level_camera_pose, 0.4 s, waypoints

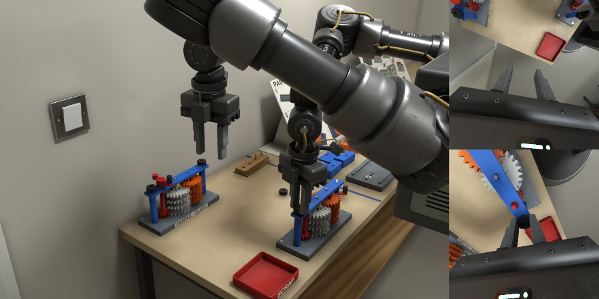R 166 559 879, 0 100 0, 55 0 -84, 22. L -34 389 828, 0 100 0, 87 0 -50, 41. Base. Camera 1487, -1 42 91, 100 2 0
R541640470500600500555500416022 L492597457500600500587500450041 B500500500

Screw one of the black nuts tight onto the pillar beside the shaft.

R541640470500600500513500401000 L492597457500600500587500450042
